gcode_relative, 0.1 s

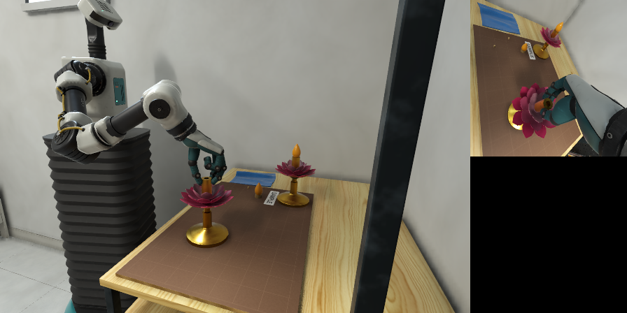R 524 -457 175, 0 -1 -100, 86 52 -1, 19, tips 15 29 124, 24 62 125, 7 64 126, -10 40 59, -21 40 54. Base. Camera 644 -1087 407, -7 96 -26, 100 8 1

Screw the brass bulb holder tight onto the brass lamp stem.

G91 G1 X0.1 Y0.5 Z0.0 A0.0 B0.2 C-10.5 S4.3
